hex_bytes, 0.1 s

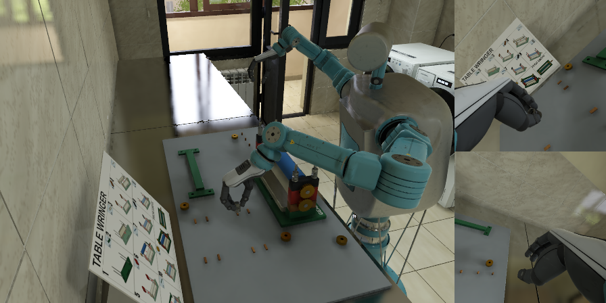R 126 460 1421, -18 96 -21, -97 -14 22, 29, tips 15 25 125, 21 68 125, 4 69 125. L 14 577 715, -1 100 0, 97 1 25, 10, tips 15 -34 124, 21 -57 125, 5 -59 125. Base. Camera 713, -1 50 87, 100 2 0

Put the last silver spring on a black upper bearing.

800800800800800800B458008008008008008008008008008E48AF7B3800800800FFF800800800800800800800800800800800800
